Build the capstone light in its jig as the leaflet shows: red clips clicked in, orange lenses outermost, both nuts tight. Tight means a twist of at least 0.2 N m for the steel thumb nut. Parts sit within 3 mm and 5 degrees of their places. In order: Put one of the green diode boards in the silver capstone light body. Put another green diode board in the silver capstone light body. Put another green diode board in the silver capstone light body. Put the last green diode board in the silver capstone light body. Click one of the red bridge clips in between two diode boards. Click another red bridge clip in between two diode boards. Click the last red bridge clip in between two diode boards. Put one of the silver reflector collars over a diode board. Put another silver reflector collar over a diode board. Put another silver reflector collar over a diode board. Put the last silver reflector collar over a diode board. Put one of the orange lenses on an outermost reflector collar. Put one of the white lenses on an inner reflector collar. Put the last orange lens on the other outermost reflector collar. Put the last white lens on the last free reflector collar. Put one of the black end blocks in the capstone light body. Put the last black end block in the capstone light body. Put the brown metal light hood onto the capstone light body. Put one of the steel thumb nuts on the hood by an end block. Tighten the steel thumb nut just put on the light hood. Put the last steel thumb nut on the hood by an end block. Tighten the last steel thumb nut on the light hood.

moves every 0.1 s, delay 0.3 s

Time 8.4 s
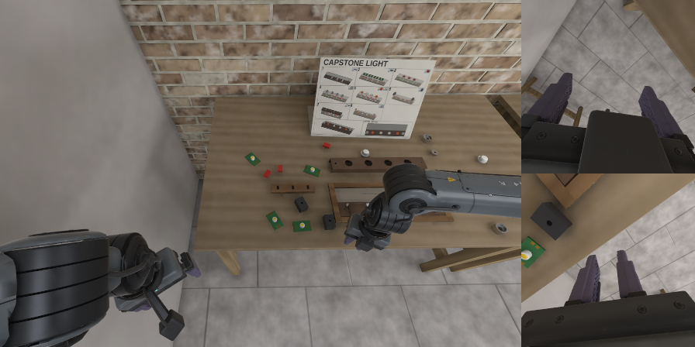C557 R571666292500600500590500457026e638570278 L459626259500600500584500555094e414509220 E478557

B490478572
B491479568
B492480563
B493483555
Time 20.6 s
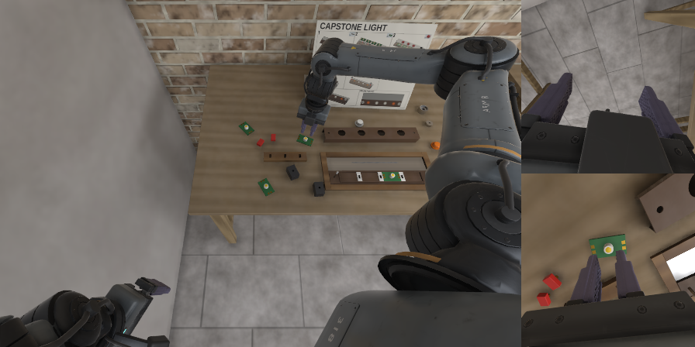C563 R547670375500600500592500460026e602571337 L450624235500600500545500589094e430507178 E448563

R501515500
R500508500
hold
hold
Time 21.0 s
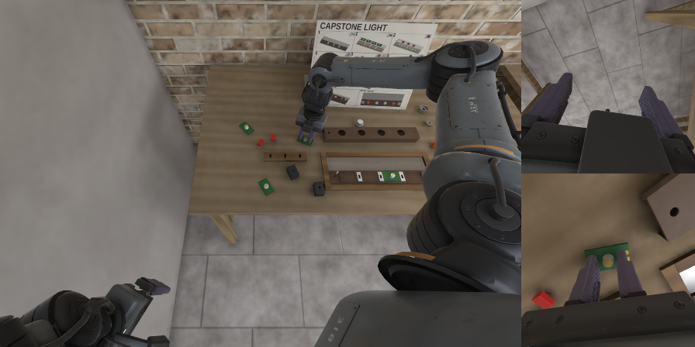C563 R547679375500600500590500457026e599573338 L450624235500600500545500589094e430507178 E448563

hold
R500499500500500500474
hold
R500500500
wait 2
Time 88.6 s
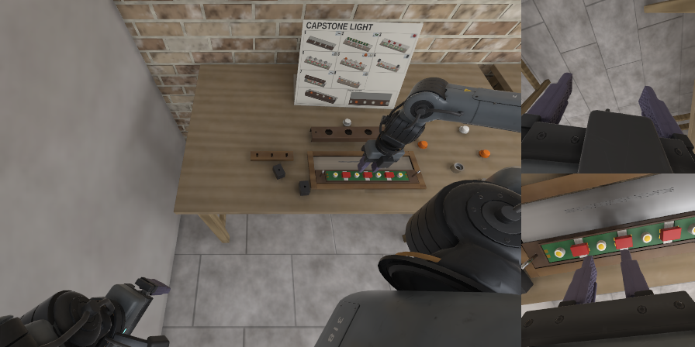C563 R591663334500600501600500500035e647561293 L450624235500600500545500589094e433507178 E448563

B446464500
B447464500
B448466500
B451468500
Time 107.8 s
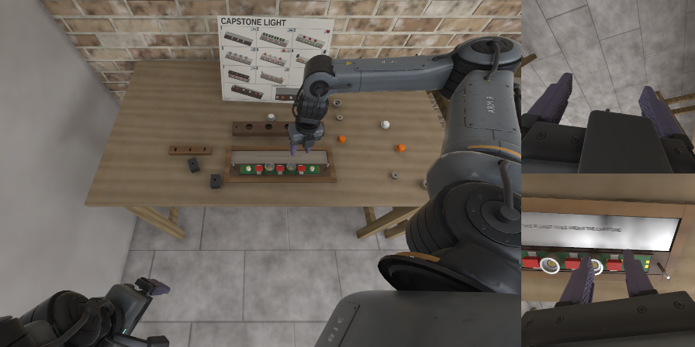C563 R540662355500600500595500531041e606569335 L450624235500600500545500589094e430507178 E448563

R531499544501478500500
R530499544501478500500
R530500544500477500500
R530500544500477500500
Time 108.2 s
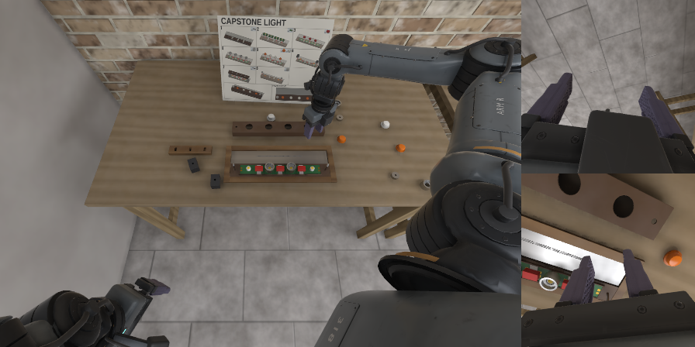C563 R554662375501600499579500562041e608569334 L450624235500600500545500589094e430507178 E448563

R530500543501477500500
R530500543501477500500
R529501542500478499500e465502514
R523501534500483499500e462500515
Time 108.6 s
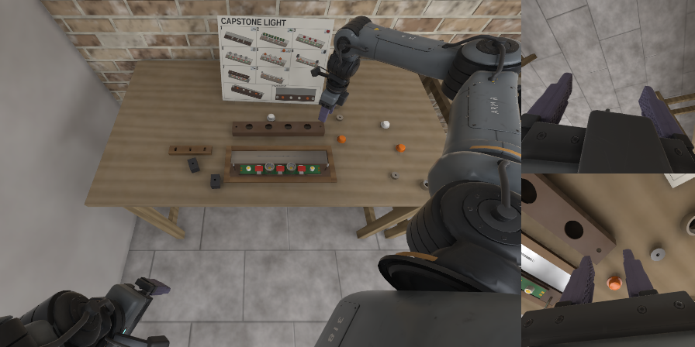C563 R567662395500600500553500585041e603570336 L450624235500600500545500589094e430507178 E448563

R516500527501488500500e465501511
R516503521500490500500e459507510
R514503520501490500500
R509505517502488499500
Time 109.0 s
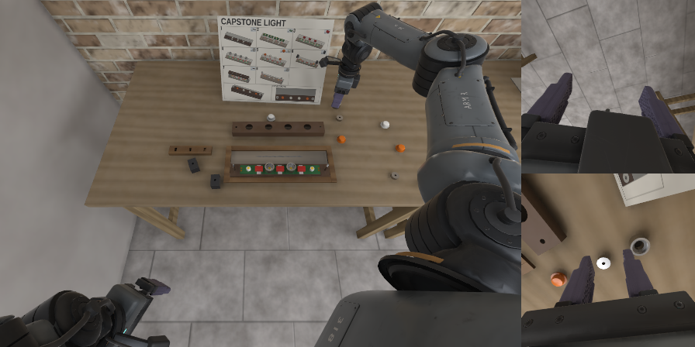C563 R579662411500600499527501596041e587572342 L450624235500600500545500589094e430507178 E448563

R505508511501489499500
R503506505500494500500
hold
hold
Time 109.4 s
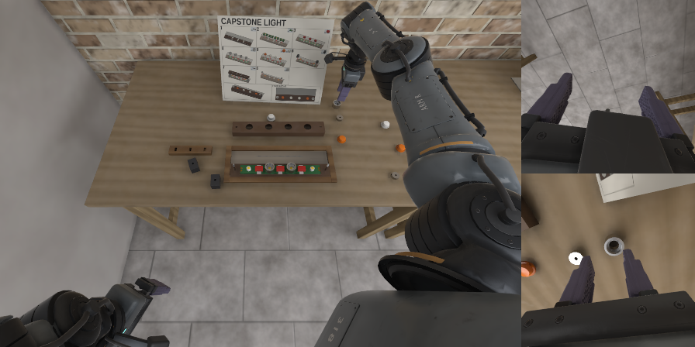C563 R584664418500600500510500599041e572579344 L450624235500600500545500589094e430507178 E448563

hold
R499500500500503500500
R500501500500506500500
R500502500500509500500
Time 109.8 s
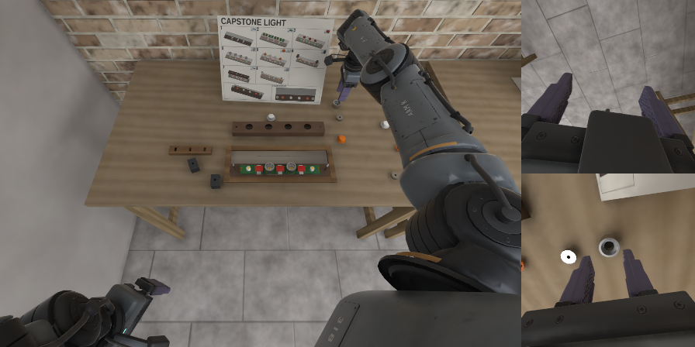C563 R584665419500600500507500600041e571580344 L450624235500600500545500589094e430507178 E448563

R500502500500512500500
R500502500501515500500
R500503500501517501500
R500503500500518501500
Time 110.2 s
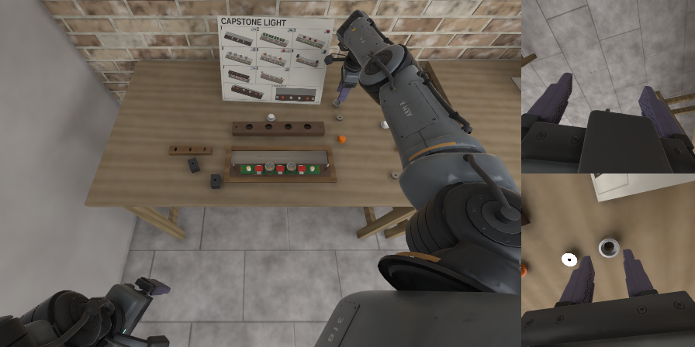C563 R584666419500600500518500598041e571581344 L450624235500600500545500589094e430507178 E448563

R500503500500519500500e503498500
R499504501500519500500
R500503501501518501500
R499503500501518501500
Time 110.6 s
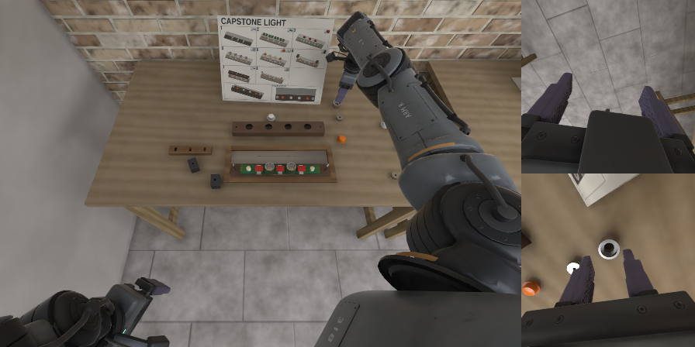C563 R584667419499600501543500590041e571581344 L450624235500600500545500589094e430507178 E448563

R501503500500519500500
R500503501500518500500e502499500
R499504500501518501500
R500503501501518501500
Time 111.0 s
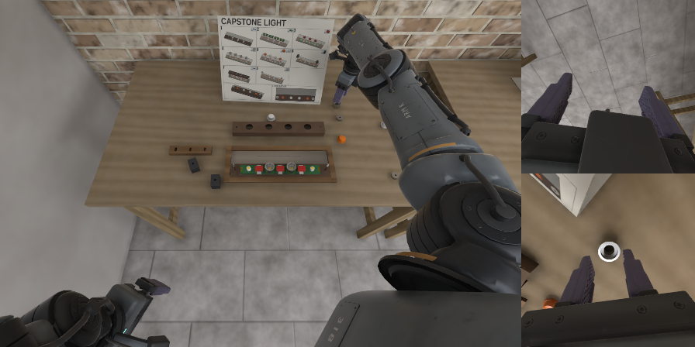C563 R584668419499600502567499574041e570583344 L450624235500600500545500589094e430507178 E448563

R501503500501518500500
R499503500501518500500e500501500
R500503500500519500500e505497500
R500503501500519500500
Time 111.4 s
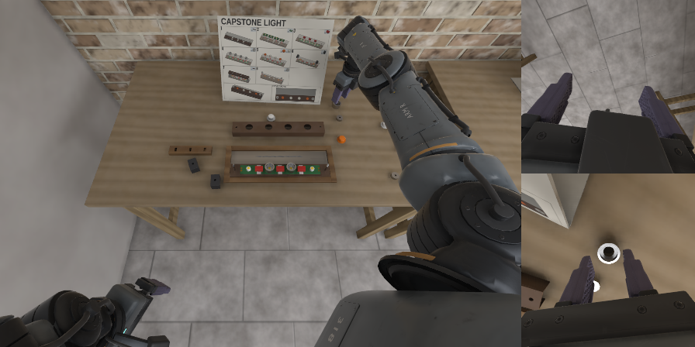C563 R584670420499600503585499552041e571584343 L450624235500600500545500589094e430507178 E448563

R500503501501518500500
R499504500501518501500e500502500
R500504500501519501500e505498500
R501503500501518500500e502500500
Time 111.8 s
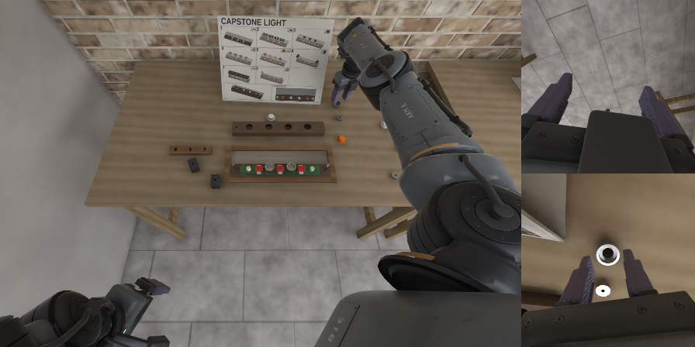C563 R584671420500600504597499525041e571584343 L450624235500600500545500589094e430507178 E448563

R500503500500518500500
R499503500500518500500
R500504501501516500500e500501501
R501508501501511500500e505500500
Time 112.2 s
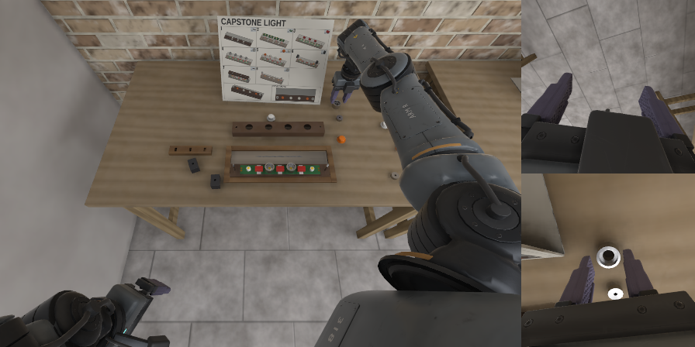C563 R584673420500600505600500497041e571585343 L450624235500600500545500589094e430507178 E448563

R501511501500506500500e500505499
R500508500e498505499
Re499502500
hold
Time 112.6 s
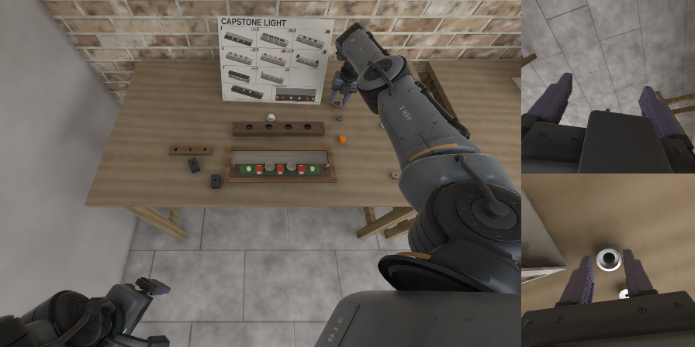C563 R584676420501600506597500476041e571586343 L450624235500600500545500589094e430507178 E448563

hold
R500500500500500500460
hold
hold
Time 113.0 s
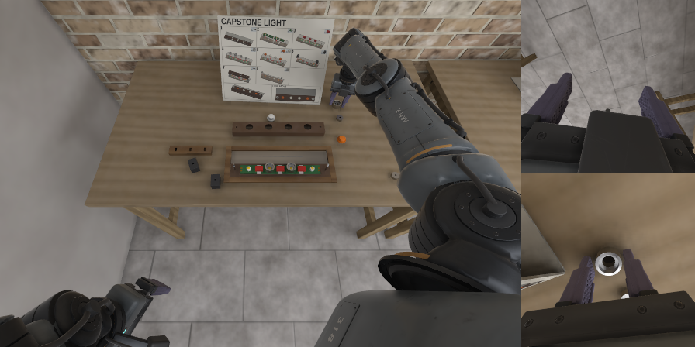C563 R584677420501600505597500475041e571587343 L450624235500600500545500589094e430507178 E448563

hold
hold
hold
hold
hold
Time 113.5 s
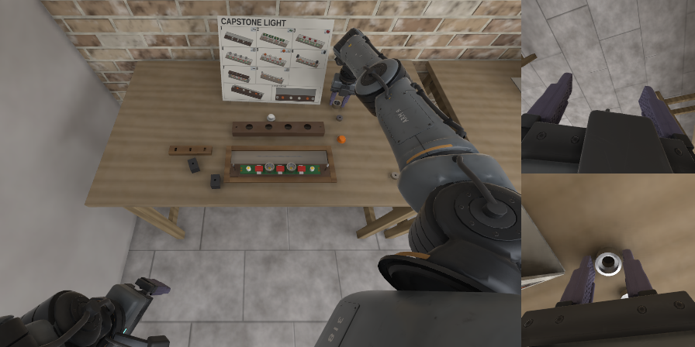C563 R584677420501600505597500475033e571587343 L450624235500600500545500589094e430507178 E448563

R499487500
R499474499
R495468495500499500500e532467503
R489465489499498500500e546462497
R481471482500497500500
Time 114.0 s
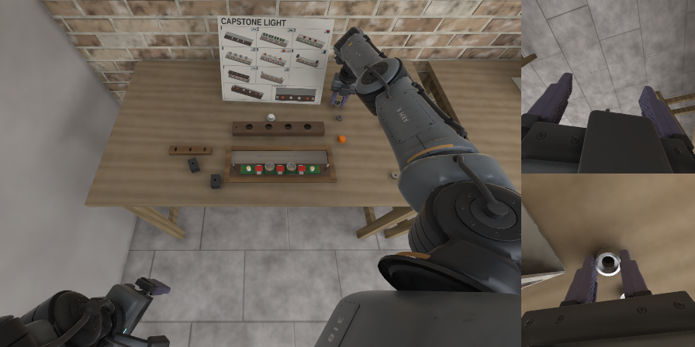C563 R584673420501600506597500475033e572583344 L450624234500600500545500589094e430507178 E448563

R470488474500497500500
R463497468499497500500
R460500466499497500500
R459500466500497500500
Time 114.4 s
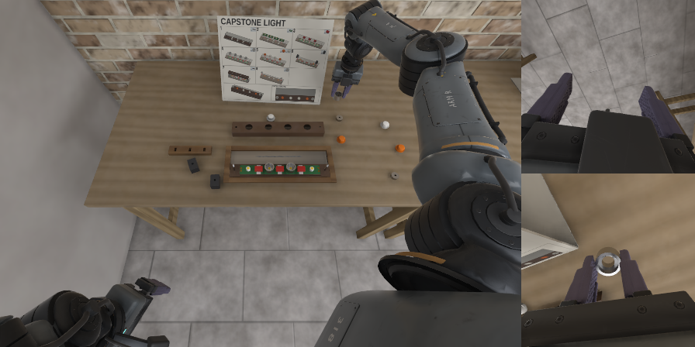C563 R577660414502600506598500478033e593570341 L450624235500600500545500589094e430507178 E448563

R459501465499497501500
R459501465499497501500
R460501465499497500500
R460501465499497500500
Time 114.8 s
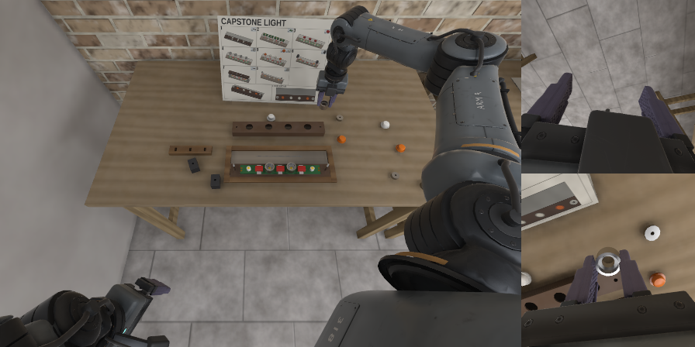C563 R560660399502600506599499483032e599569338 L450624235500600500545500589094e430507178 E448563

R459501465
R459501465500498500500e484498507
R459500465500497500500
R460500466500497500500
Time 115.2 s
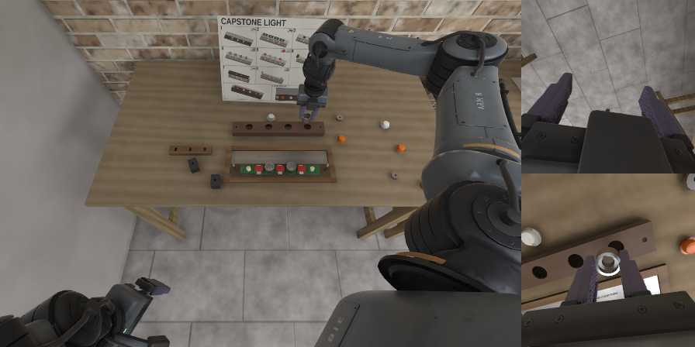C563 R542660384501600506599499487032e596570339 L450624235500600500545500589094e430507178 E448563

R461501466499497500500
R460501466499497500500
R459500466500497500500e468499507
R459500465500497501500e464494507
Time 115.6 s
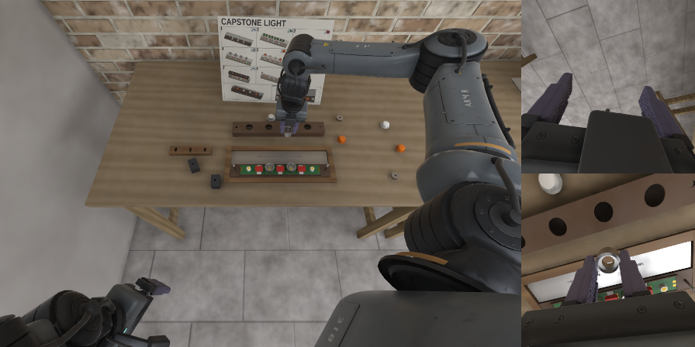C563 R524661368501600506600499491032e587570342 L450624235500600500545500589094e430507178 E448563

R459500465500497501500e462490505
R462505467500497500500e459493503
R466513472499497500500
R476520479499497500500
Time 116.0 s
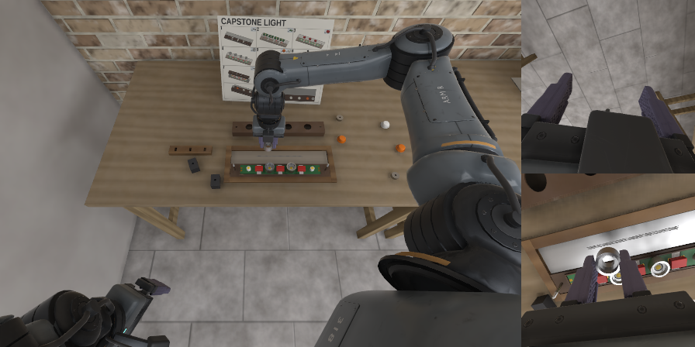C563 R505661352501600506600500495032e571568345 L450624235500600500545500589094e430507178 E448563

R489521490
R497516498
R500508500
hold
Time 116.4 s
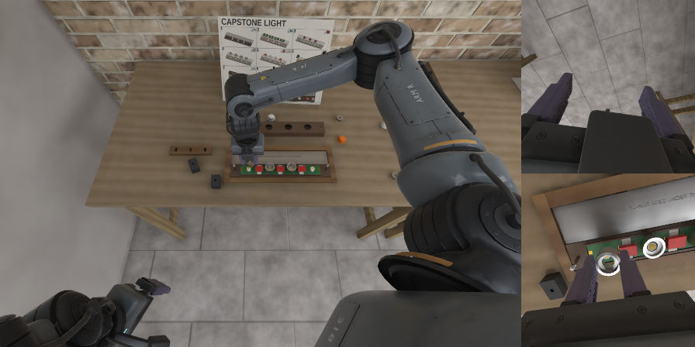C563 R493668341501600505600499500032e558571345 L450624235500600500545500589094e430507178 E448563

hold
hold
hold
R501500501
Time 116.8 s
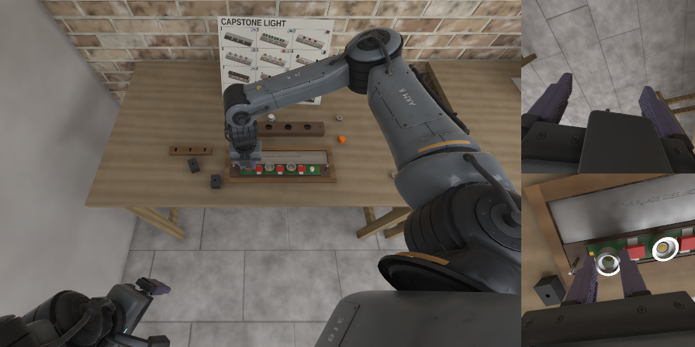C563 R492671341501600505600499500032e558572345 L450624235500600500545500589094e430507178 E448563

R501502501
R501504500
R500504500
R500504500
R500505500
R500505500
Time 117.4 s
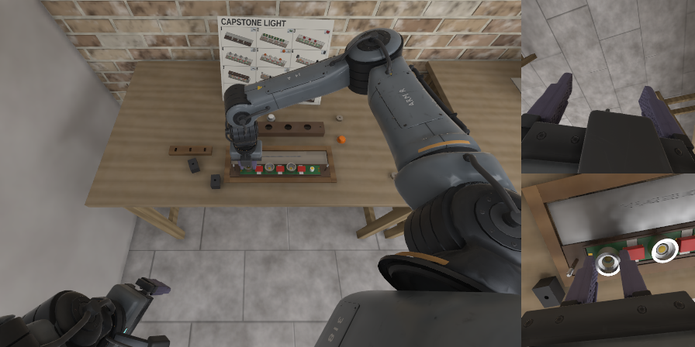C563 R493672341501600505600499500032e558573345 L450624235500600500545500589094e430507178 E448563

R499504500
hold
hold
R501501500500500500512
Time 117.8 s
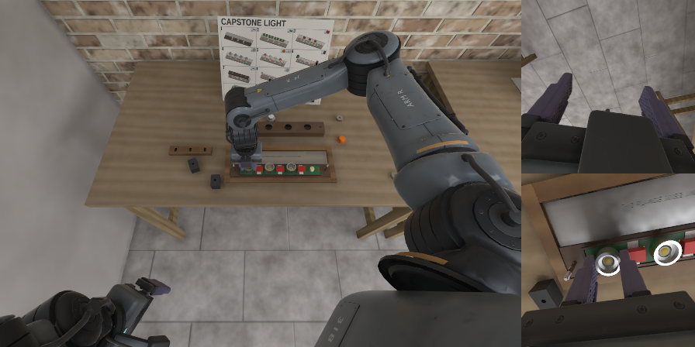C563 R493674341501600505600499500032e558574345 L450624235500600500545500589094e430507178 E448563

hold
hold
hold
hold
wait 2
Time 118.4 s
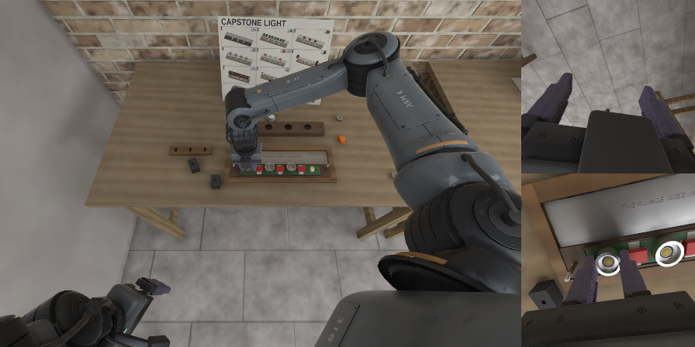C563 R493674342500600505600500500039e558574345 L450624235500600500545500589094e430507178 E448563

hold
R501487500
R506475499
R522475498
R539482496
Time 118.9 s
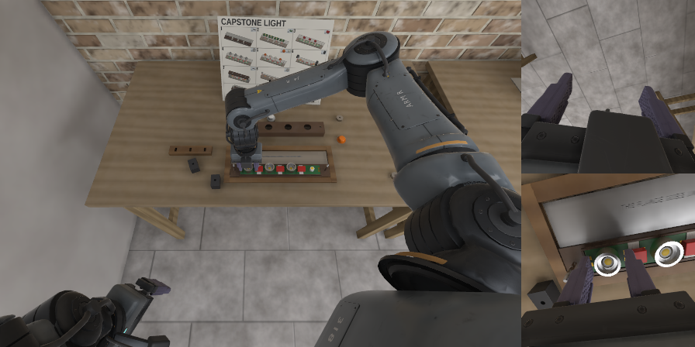C563 R493672341501600505600499500044e559573345 L450624235500600500545500589094e430507178 E448563

R549491495
R552498495499500500500
R552501495
R553501495
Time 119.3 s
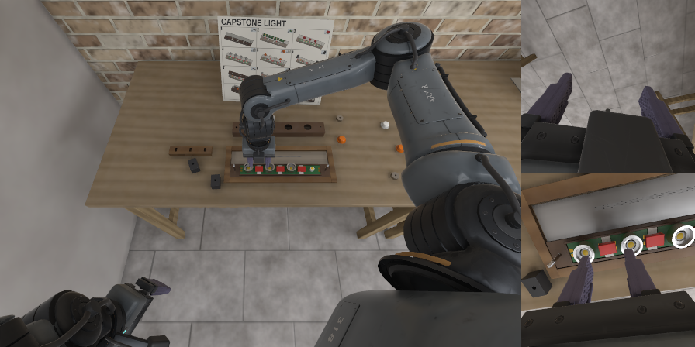C563 R508664340500600506600500500044e575569345 L450624235500600500545500589094e430507178 E448563

R553501494499500499500
R553501494
R552501495499500500500
R553501495e552499465
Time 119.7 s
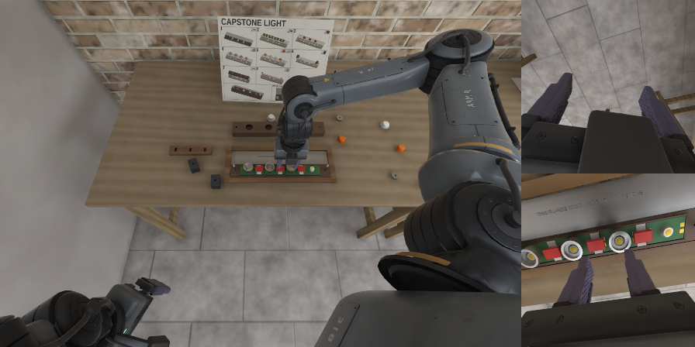C563 R532664338500600504600500500044e599569338 L450624235500600500545500589094e430507178 E448563

R553501495e550501461
R552501495e546503457
R552501494499500500500e541495456
R553501494e535487455
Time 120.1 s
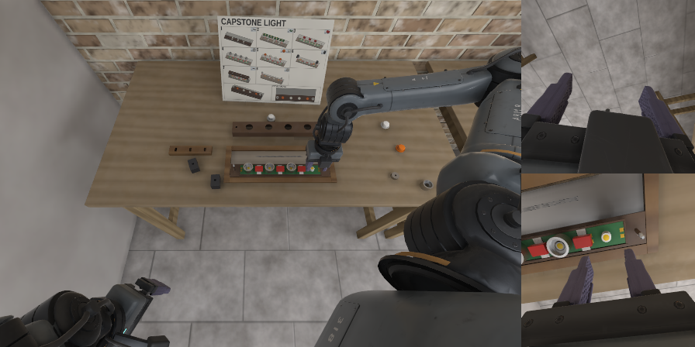C563 R555664335500600504600500500044e622569323 L450624235500600500545500589094e430507178 E448563

R554500496e531488454
R553500496e527491452
R552500495499500500500e521492455
R552501494e517492456
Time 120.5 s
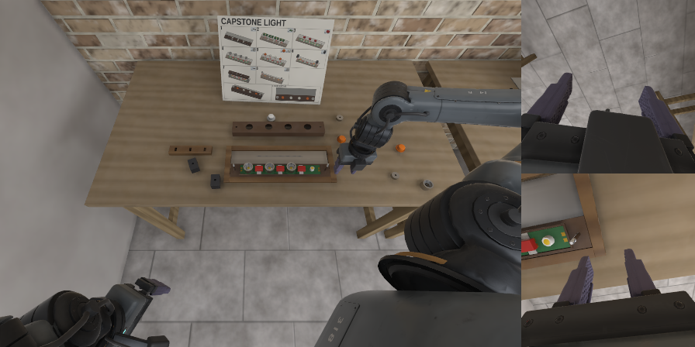C563 R579664333500600503600500500044e639565303 L450624235500600500545500589094e430507178 E448563

R553501495e514491457
R553501494e510490461
R552501494e506489467
R552500495499500500500e504492472
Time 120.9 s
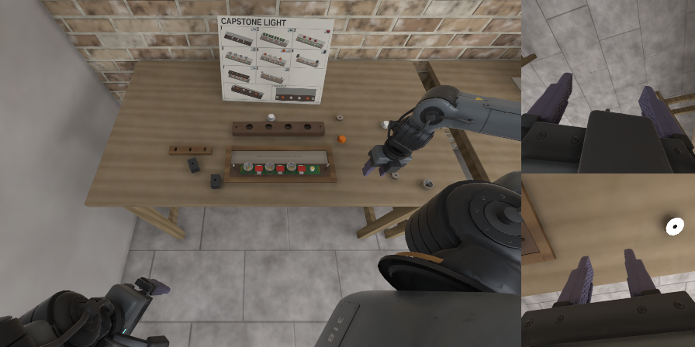C563 R602665331500600502600500500044e647562282 L450624235500600500545500589094e430507178 E448563

R553500495e501486480
R552501495e497472492
R550500495e493464504
R545500496e492468509
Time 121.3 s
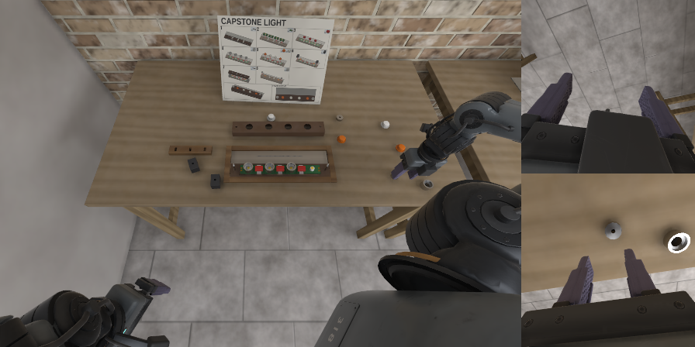C563 R626665328500600501600500500044e649556270 L450624235500600500545500589094e430507178 E448563

R535500497e492477512
R523500498e494484510
R510500499
R502500500
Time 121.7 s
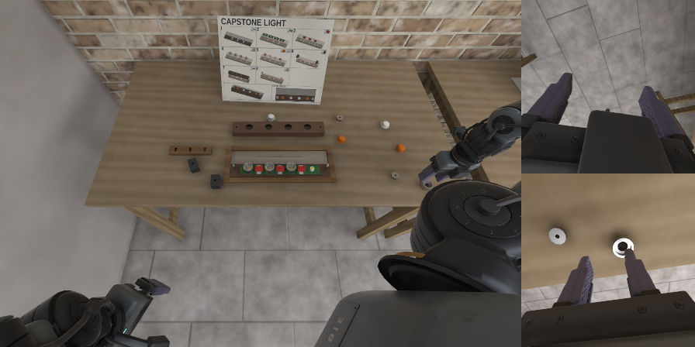C563 R646665326500600501600500500044e646543273 L450624235500600500545500589094e430507178 E448563

hold
hold
R500508500499500499500
R500517500
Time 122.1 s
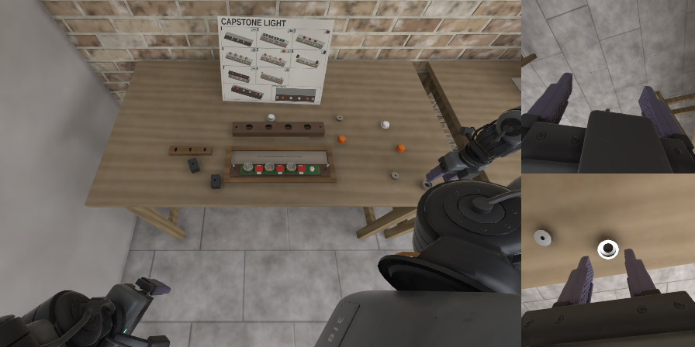C563 R648666326500600501600500500044e645541274 L450624235500600500545500589094e430507178 E448563

R499521500
R500520499
R500517499
R500513500
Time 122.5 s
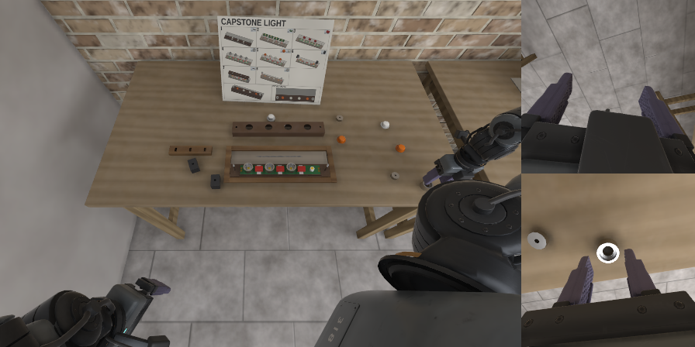C563 R648672326501600500600499500044e646545277 L450624235500600500545500589094e430507178 E448563

R501507500
R500502500
hold
hold
